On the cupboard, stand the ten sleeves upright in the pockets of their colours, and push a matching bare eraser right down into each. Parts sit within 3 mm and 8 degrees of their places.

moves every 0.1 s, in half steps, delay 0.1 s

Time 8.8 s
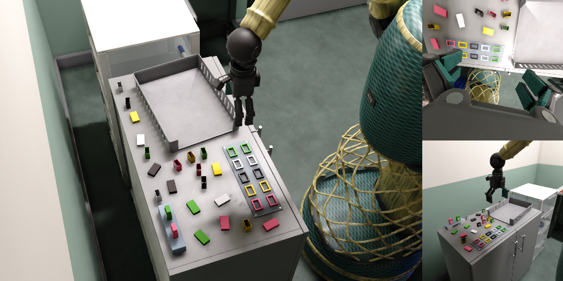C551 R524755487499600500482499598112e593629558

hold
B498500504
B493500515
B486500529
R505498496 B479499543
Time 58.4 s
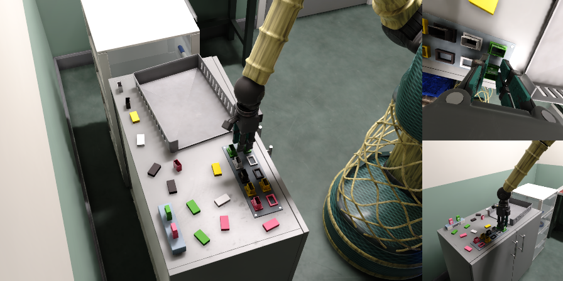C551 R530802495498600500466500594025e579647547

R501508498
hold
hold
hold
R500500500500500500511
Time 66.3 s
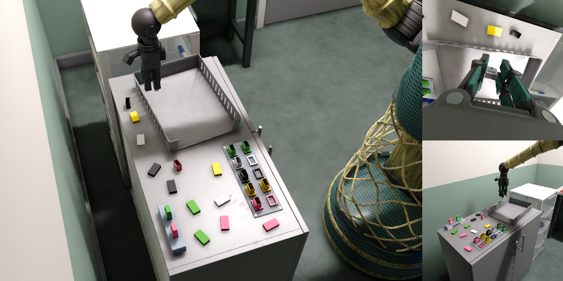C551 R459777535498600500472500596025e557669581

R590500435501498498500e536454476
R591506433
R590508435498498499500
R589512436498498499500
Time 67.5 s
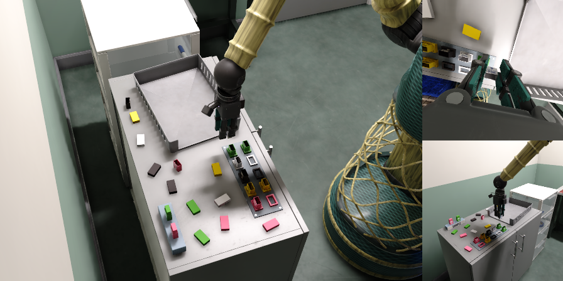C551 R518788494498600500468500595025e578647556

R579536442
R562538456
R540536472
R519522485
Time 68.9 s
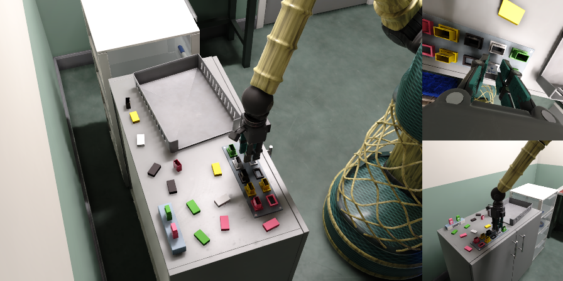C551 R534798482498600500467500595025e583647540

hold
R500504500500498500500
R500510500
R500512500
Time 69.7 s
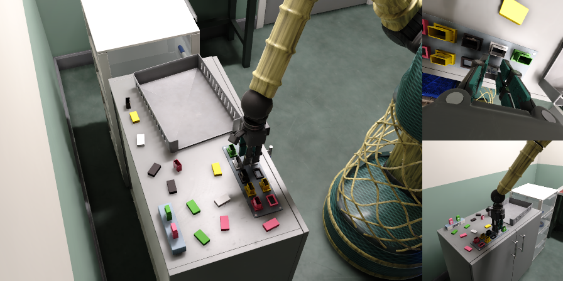C551 R534802482498600500467500594025e581649538

hold
hold
hold
R502498501500500500511
hold
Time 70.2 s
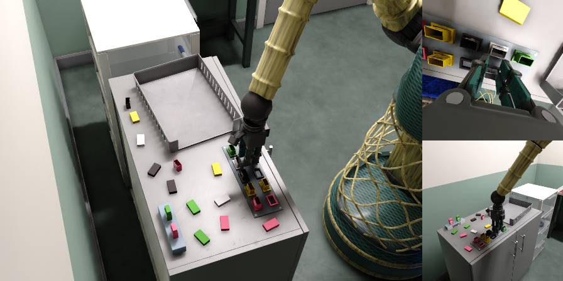C551 R534803482498600500467500594025e580649537

R500500500
hold
hold
hold
R499478502
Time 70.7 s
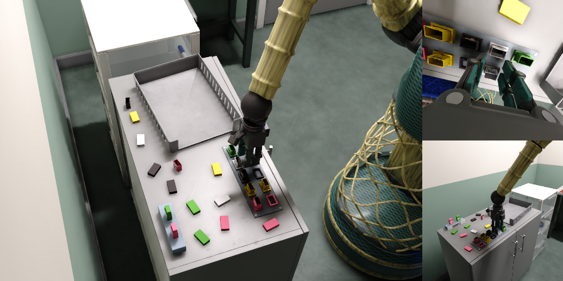C551 R534803482498600500467500594036e580649537

R490460506
R466454520500502500500e498488546
R440456536500504500500
R414462549500504500500
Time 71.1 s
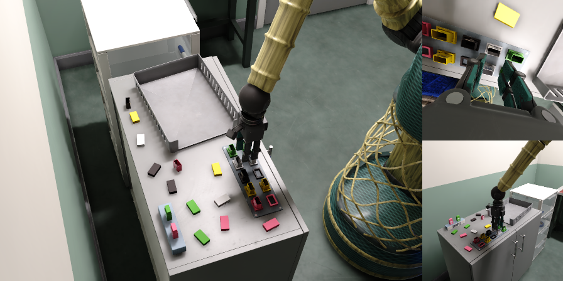C551 R531796484498600500467499594036e581647543

R403466557500506500500
R399470561500508500500
R396474562500506500500
R397478561500506500500e465528549
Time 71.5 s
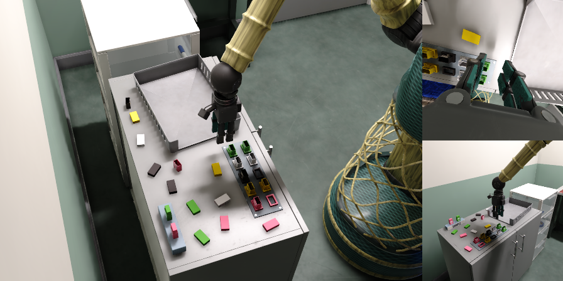C551 R510788496499600500472500596036e575649556

R395480560501506503500e463530544
R396484562501506503500
R397488561502508501500
R397492561500508500500
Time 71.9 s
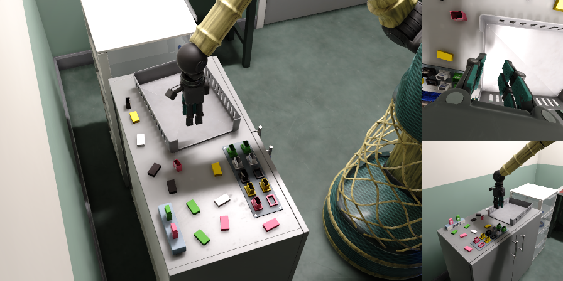C551 R487784509499600499476500597036e567656566

R397498561499506502500
R397502561501506503500e456556522
R397508561502506501500
R396516562502506501500
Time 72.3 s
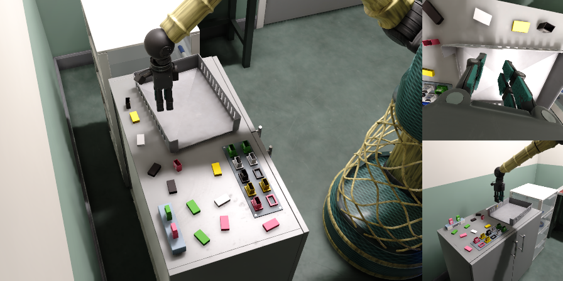C551 R464783523499600499481500598036e557667571

R397524561501508503500
R399532557501508503500
R407540555499506502500
R431546540
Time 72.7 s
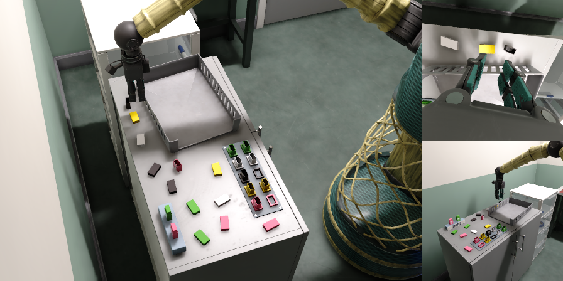C551 R441788536500600500486500599036e546685572

R457544525501502503500
R481524506
hold
R505496496
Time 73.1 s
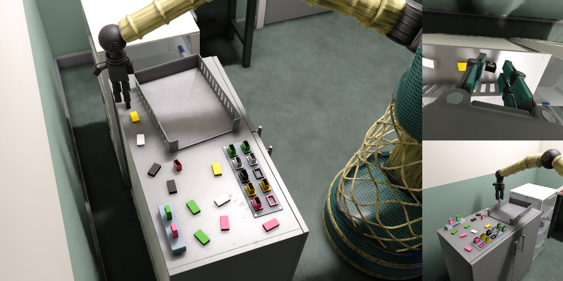C551 R430797543500600500488500599036e540699571

hold
hold
hold
R500500500
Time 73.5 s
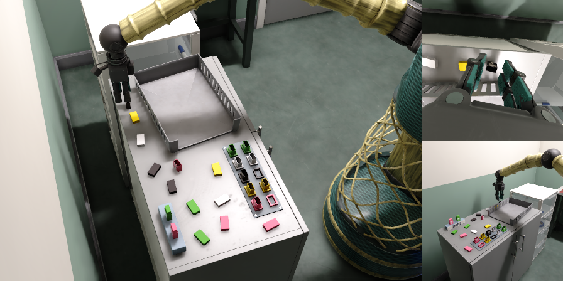C551 R430796542499600500488500599036e540699571

R501498498
hold
hold
R501516498
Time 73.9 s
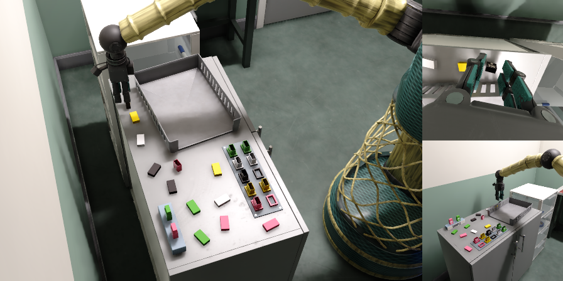C551 R430796542499600500488500599036e540699571

R503530499
R502534501
R500526500
R501514498
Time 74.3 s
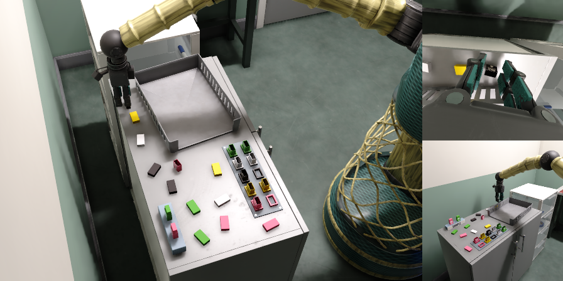C551 R430802542499600500488500599036e539701570

R503506499
hold
hold
R501498498500500500487
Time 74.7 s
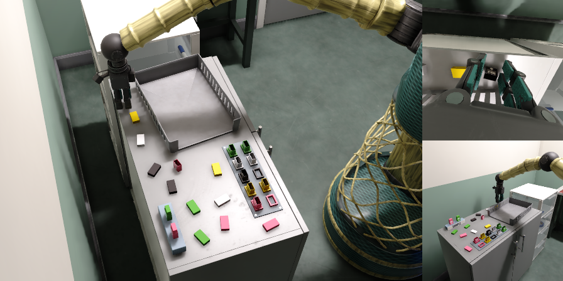C551 R430805542499600500488500599036e539703570

hold
hold
hold
hold
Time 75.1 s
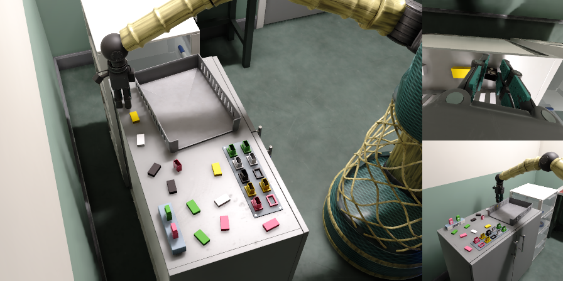C551 R430805542499600500488500599025e539703570

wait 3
R503496499
R503494499
hold
hold
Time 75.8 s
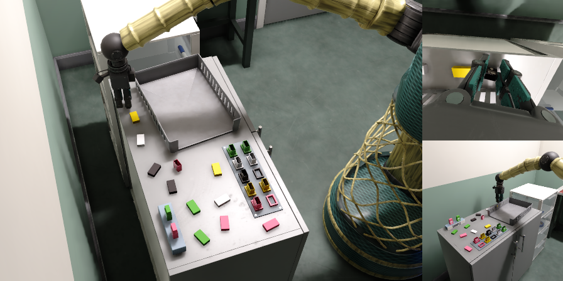C551 R430804542499600500488500599025e539702570

hold
R501478498
R504456497
R517440489e517458511
R532432479500498500500
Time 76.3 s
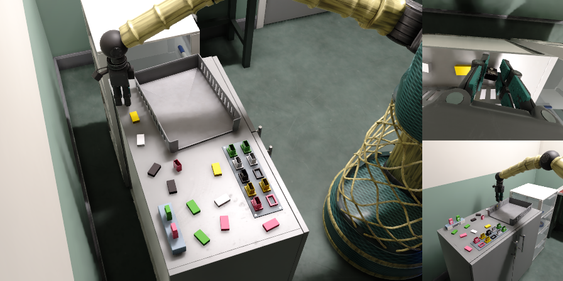C551 R430800542499600500488500599025e540700570

R557430462500496500500
R578434447500496500500
R591440436500494500500
R596452436501494498500
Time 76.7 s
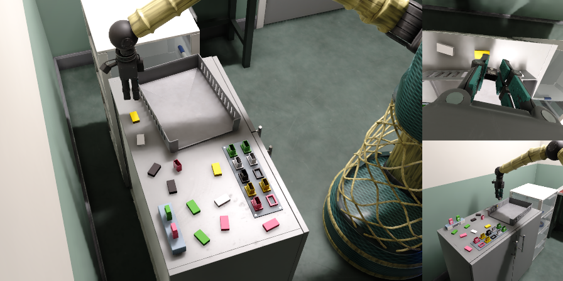C551 R441786535498600499486500599025e547683572

R594468435501494498500e546430491
R594478435
R596486436499496497500
R595492433499494497500
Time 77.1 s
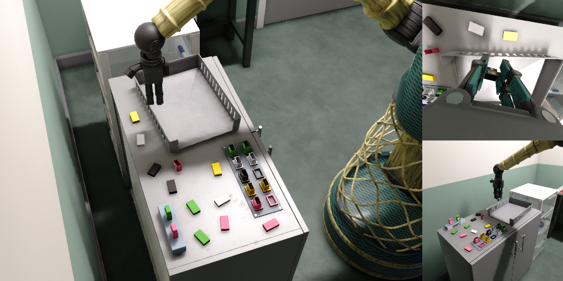C551 R462778521498600500482500598025e558666570

R595500433501494498500
R593506436501494498500e535464473
R594510435498494499500e531468476
R594514435498494499500e530472469
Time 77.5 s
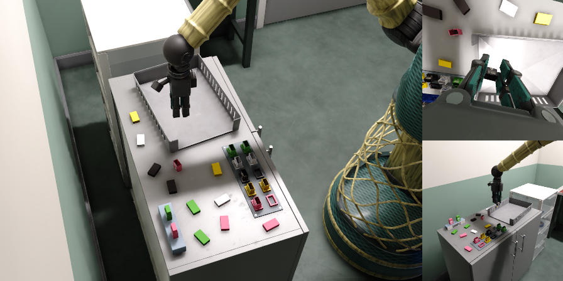C551 R483778507498600500478499597025e567656564

R594518435e530474461
R594522435501496498500e529480459
R594524435501494498500
R593528436498494499500
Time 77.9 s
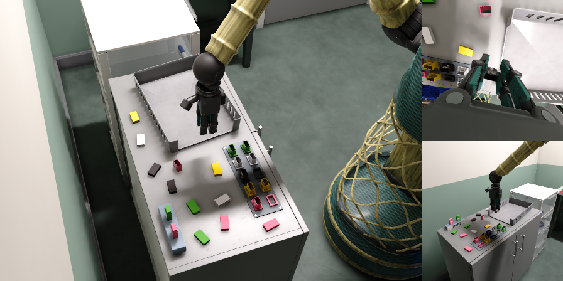C551 R504782493498600500474499597025e575650556

R591530436498494499500
R592532438500494500500
R589536439500494500500
R583538442
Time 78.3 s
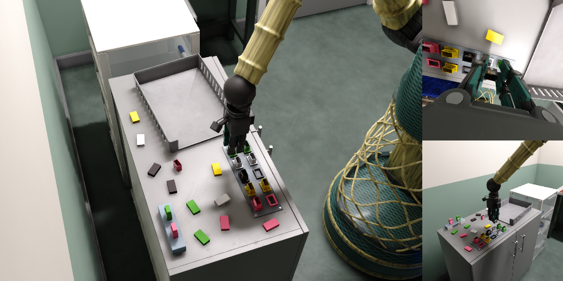C551 R524789480498600500470499595025e582647543

R562538456499496497500e504510459
R538536475
R517522489
hold
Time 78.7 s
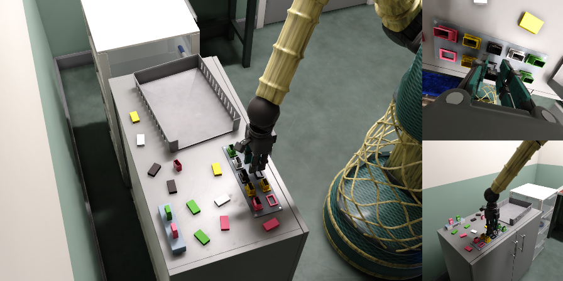C551 R538797470498600500467499594025e585648532

hold
hold
hold
hold
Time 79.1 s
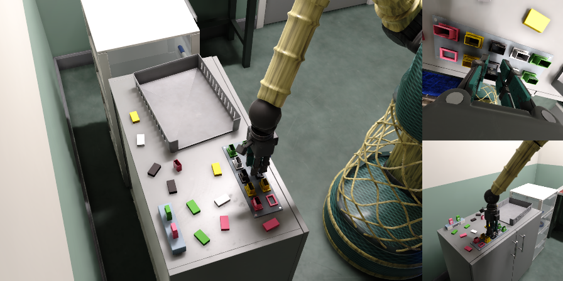C551 R539798470499600500467500594025e584648532

R500500500
R498500499
hold
R500500500
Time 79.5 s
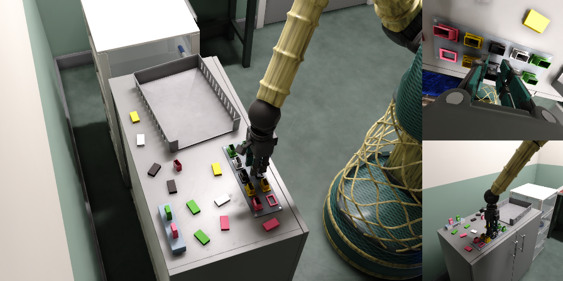C551 R539798470499600500467500594025e584649532

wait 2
R500506500
R500514500500498500500
R500516500
R500512500
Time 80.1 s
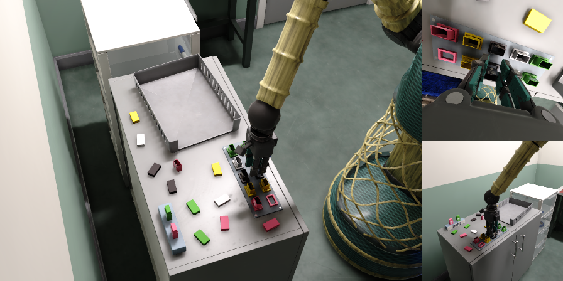C551 R539800470499600500466500594025e583649531

R500512500
R500512500
R500510500
hold
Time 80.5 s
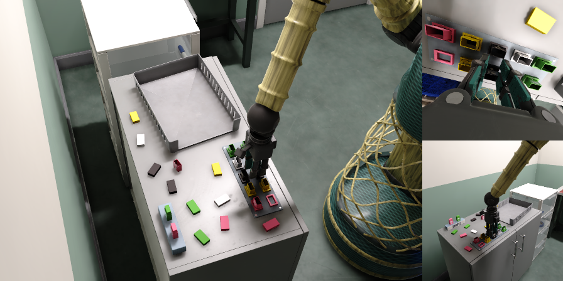C551 R538803470499600500466500594025e582651530

hold
R503498499
hold
hold
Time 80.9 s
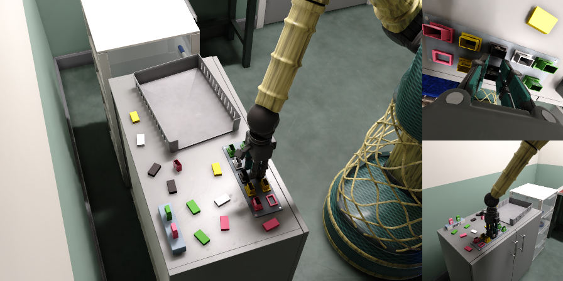C551 R538803470499600500466500594025e582651530

R502500501500500500511
hold
hold
hold
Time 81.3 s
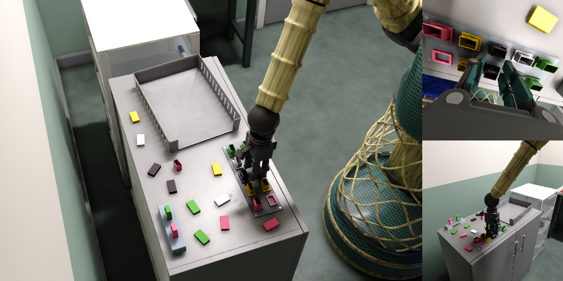C551 R539803470499600500466500594036e582651529

hold
hold
R494472499
R479448500500498500500
R445448505500492500500
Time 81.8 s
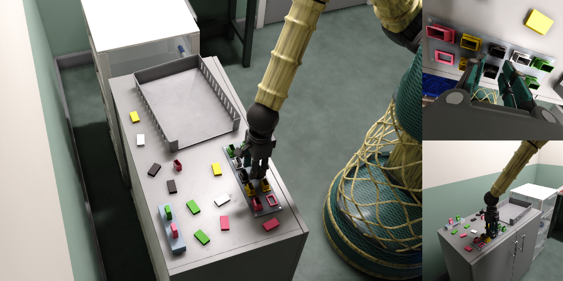C551 R537800470499600500466500594036e583650531

R408464510500488500500
R382482512500486500500e442538541
R376494511500486500500e435550536
R376502511500486500500e435560524
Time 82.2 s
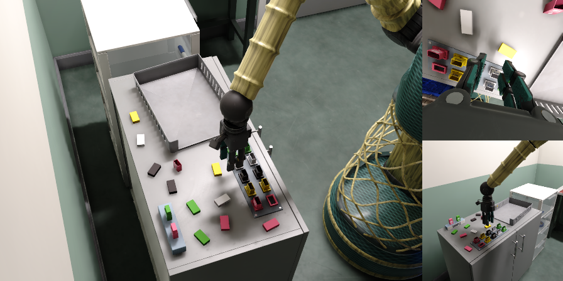C551 R517793472499600500458500591036e576653539

R373508512499486502500e436564518
R375514512501484503500e439568513
R378516512501484503500
R401516506499488502500
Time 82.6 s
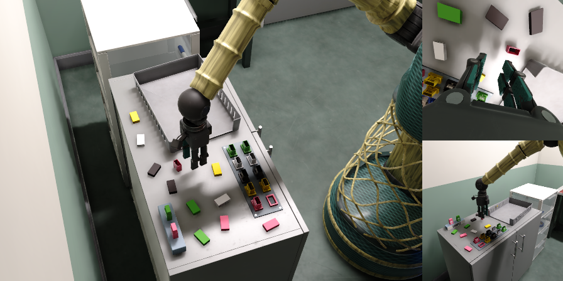C551 R489794474499600500447500585036e561667544

R431512506499492502500
R465504502
R492500498
hold
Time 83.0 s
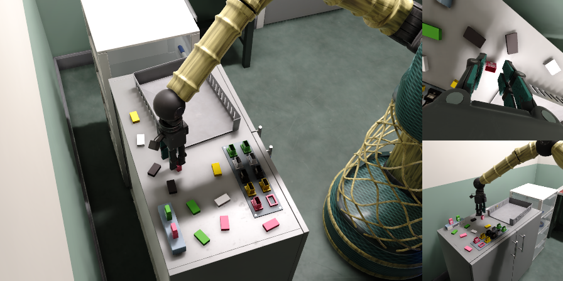C551 R476796475500600500443500582036e554678544

hold
hold
hold
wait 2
R501498498
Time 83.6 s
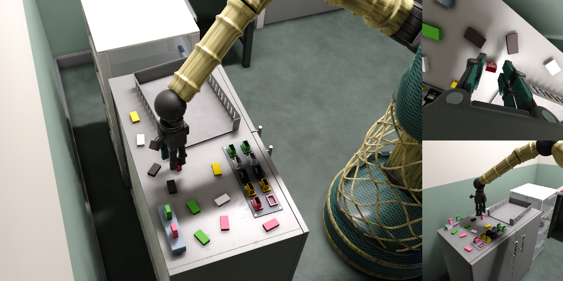C551 R476796475499600499443500582036e554678544

hold
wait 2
R501516498
R500532500
R500536500
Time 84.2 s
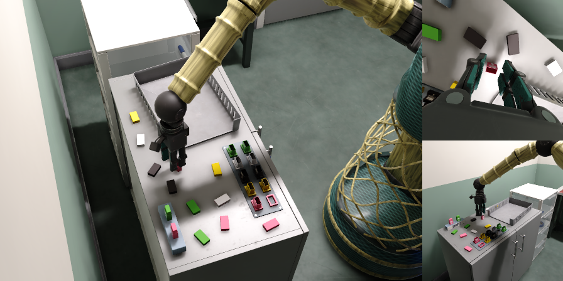C551 R476799474499600499443500582036e554679543

R502528501
R503516499
R501506498
R500502500
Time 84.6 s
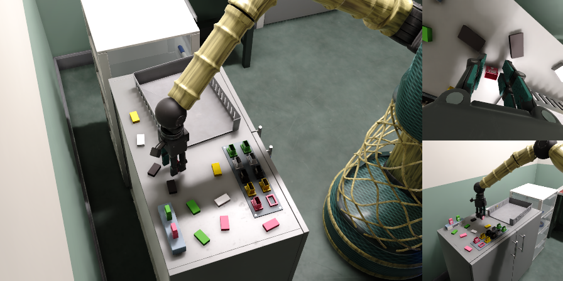C551 R476804475499600500443500582036e552682542

R500500500500500500487
hold
hold
hold
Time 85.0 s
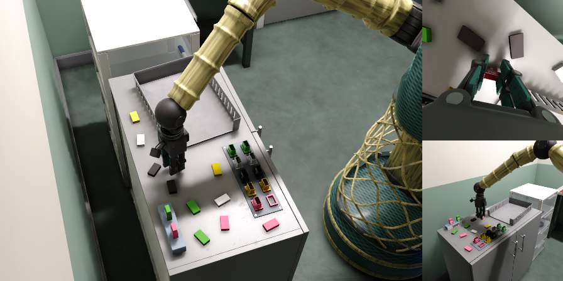C551 R476804475499600500443500582025e552682542

hold
hold
R516480495500502500500
R534462487500504500500
R562454474500506500500
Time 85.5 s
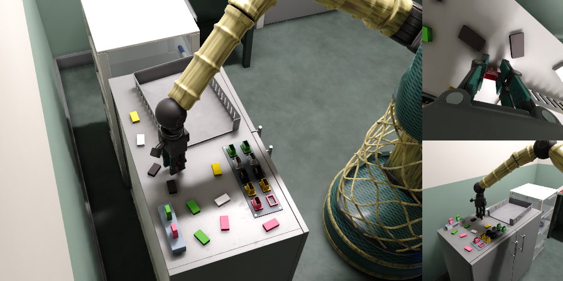C551 R477803474499600499444500583025e553680542

R583458463500508500500e543444487
R594464460500510500500e548442483
R598470457500510500500e550444475
R598474457501510498500e552448471
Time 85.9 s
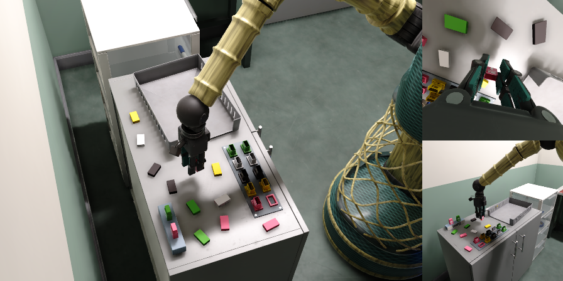C551 R494794467498600499449500586025e562668539

R601478456501510498500e554454468
R601484456501512498500e552458467
R600492458500512500500e551464464
R598500457500510500500
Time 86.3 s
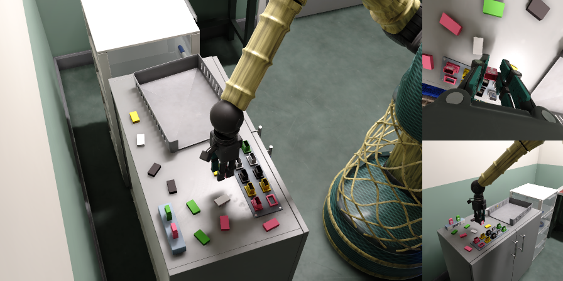C551 R516790458498600500456500590025e574657532

R599508455501510498500
R595516458501510498500
R588528463498510499500
R565536471498508499500
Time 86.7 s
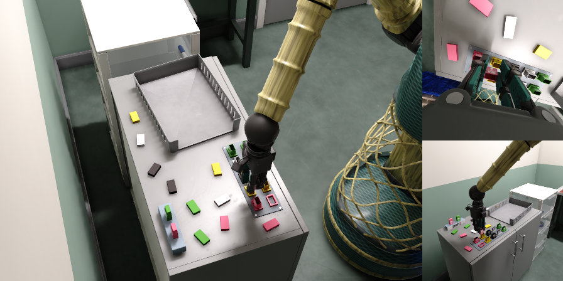C551 R537792449498600500463499593025e586652522

R541538483
R518524492
hold
hold
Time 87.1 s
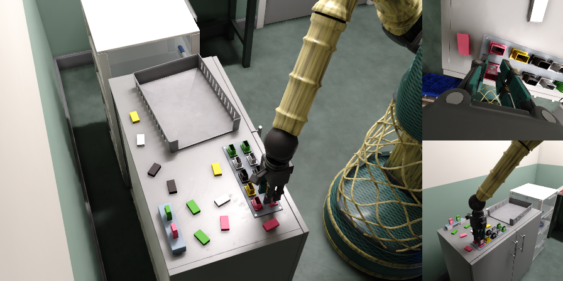C551 R547799445498600500467500594025e590653515

hold
hold
hold
hold
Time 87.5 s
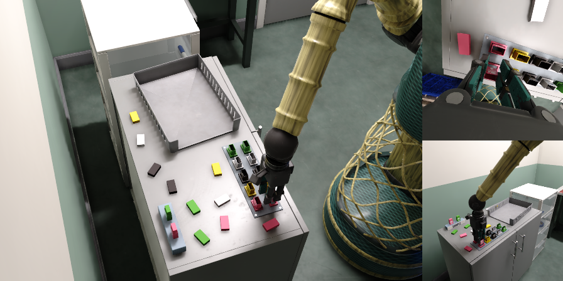C551 R547799445498600499467500594025e590653515

R499500502
hold
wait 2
R500506500
R500514500
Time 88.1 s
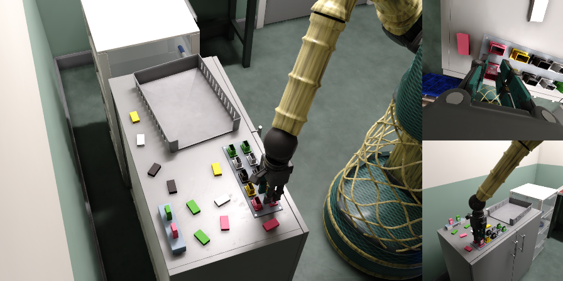C551 R547799445498600499467500594025e590653515

R500516500
R500512500
R500512500
R500512500
